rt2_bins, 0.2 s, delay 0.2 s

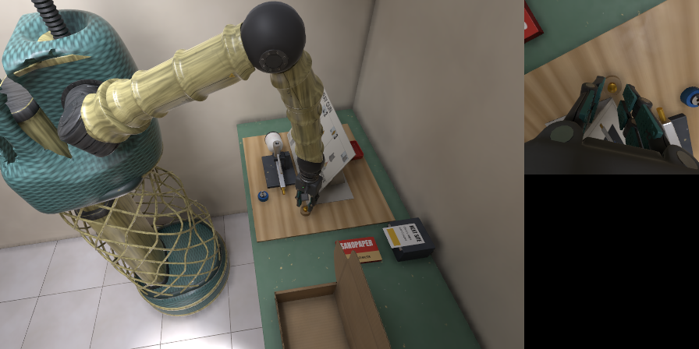R 631 -348 78, 0 0 -100, -62 78 0, 33. Base. Camera 319 -926 1014, 16 63 -76, 95 -32 -6

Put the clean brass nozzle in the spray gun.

0 128 128 119 128 128 128 192 128 128 128
